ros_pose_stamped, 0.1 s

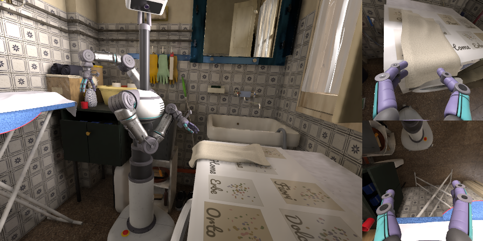R 271 53 244, 0 0 -100, 0 100 0, 83, tips 0 -50 96, 8 49 97, -8 49 97. L -306 59 68, -78 37 -51, 35 93 15, 44, tips 0 28 96, 8 -27 97, -8 -27 96. Camera -350 893 316, 13 -96 -23, -99 -15 5
right_pose: {position: {x: 0.2706, y: 0.0529, z: 0.2443}, orientation: {x: 0.000, y: 1.000, z: 0.000, w: 0.001}}
right_gripper: {position: 0.0832}
right_thumb: {thumb_x: 0.0000, thumb_y: -0.0498, thumb_z: 0.0961}
right_index: {index_x: 0.0076, index_y: 0.0490, index_z: 0.0969}
right_middle: {middle_x: -0.0076, middle_y: 0.0490, middle_z: 0.0969}
left_pose: {position: {x: -0.3057, y: 0.0592, z: 0.0683}, orientation: {x: -0.119, y: -0.861, z: -0.150, w: 0.472}}
left_gripper: {position: 0.0438}
left_thumb: {thumb_x: 0.0000, thumb_y: 0.0278, thumb_z: 0.0961}
left_index: {index_x: 0.0076, index_y: -0.0274, index_z: 0.0970}
left_middle: {middle_x: -0.0076, middle_y: -0.0272, middle_z: 0.0965}

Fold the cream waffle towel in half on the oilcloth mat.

right_pose: {position: {x: 0.2706, y: 0.0530, z: 0.2441}, orientation: {x: 0.000, y: 1.000, z: 0.000, w: 0.001}}
left_pose: {position: {x: -0.3182, y: 0.0774, z: 0.0700}, orientation: {x: -0.155, y: -0.859, z: -0.155, w: 0.462}}
left_gripper: {position: 0.0442}
left_thumb: {thumb_x: 0.0000, thumb_y: 0.0279, thumb_z: 0.0960}
left_index: {index_x: 0.0076, index_y: -0.0277, index_z: 0.0970}
left_middle: {middle_x: -0.0076, middle_y: -0.0273, middle_z: 0.0964}
